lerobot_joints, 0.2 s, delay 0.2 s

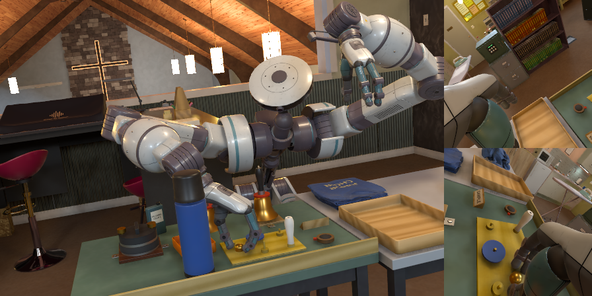R joints -3 121 41 95 135 -49 -44, 806 -344 27, 1 0 -100, 54 84 1, 28, tips 21 34 153, 33 82 154, 9 83 154. L joints 160 34 -70 103 84 -106 66, 718 59 343, 0 0 -100, -100 0 0, 119, tips 21 14 152, 30 -130 154, 6 -130 154. Torso joints 137. Base. Camera 1835 -536 483, -97 17 -19, 19 97 -11
{"right_j1.pos": -2.7, "right_j2.pos": 121.2, "right_j3.pos": 41.1, "right_j4.pos": 95.4, "right_j5.pos": 135.4, "right_j6.pos": -48.8, "right_j7.pos": -44.0, "right_grip.pos": 23, "right_thumb_x.pos": 21.4, "right_thumb_y.pos": 34.4, "right_thumb_z.pos": 152.8, "right_index_x.pos": 33.2, "right_index_y.pos": 82.3, "right_index_z.pos": 154.2, "right_middle_x.pos": 8.8, "right_middle_y.pos": 82.5, "right_middle_z.pos": 154.4, "left_j1.pos": 159.7, "left_j2.pos": 34.5, "left_j3.pos": -69.6, "left_j4.pos": 102.7, "left_j5.pos": 84.0, "left_j6.pos": -105.6, "left_j7.pos": 65.8, "left_grip.pos": 100, "left_thumb_x.pos": 21.5, "left_thumb_y.pos": 13.6, "left_thumb_z.pos": 151.9, "left_index_x.pos": 29.9, "left_index_y.pos": -129.6, "left_index_z.pos": 153.6, "left_middle_x.pos": 5.8, "left_middle_y.pos": -130.1, "left_middle_z.pos": 154.5, "t1.pos": 136.8, "forward.pos": 0.0, "left.pos": 0.0, "turn_left.pos": 0.0}

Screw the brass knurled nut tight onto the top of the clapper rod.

{"right_j1.pos": -2.8, "right_j2.pos": 121.1, "right_j3.pos": 41.2, "right_j4.pos": 95.4, "right_j5.pos": 135.4, "right_j6.pos": -48.7, "right_j7.pos": -44.1, "right_grip.pos": 16, "right_thumb_x.pos": 21.4, "right_thumb_y.pos": 38.4, "right_thumb_z.pos": 152.8, "right_index_x.pos": 33.1, "right_index_y.pos": 79.4, "right_index_z.pos": 154.2, "right_middle_x.pos": 8.8, "right_middle_y.pos": 75.5, "right_middle_z.pos": 154.5, "left_j1.pos": 159.7, "left_j2.pos": 34.5, "left_j3.pos": -69.6, "left_j4.pos": 102.6, "left_j5.pos": 84.0, "left_j6.pos": -105.6, "left_j7.pos": 65.7, "left_grip.pos": 100, "left_thumb_x.pos": 21.5, "left_thumb_y.pos": 13.6, "left_thumb_z.pos": 151.9, "left_index_x.pos": 29.9, "left_index_y.pos": -129.6, "left_index_z.pos": 153.6, "left_middle_x.pos": 5.8, "left_middle_y.pos": -130.1, "left_middle_z.pos": 154.5, "t1.pos": 136.8, "forward.pos": -0.1, "left.pos": 0.0, "turn_left.pos": 0.0}
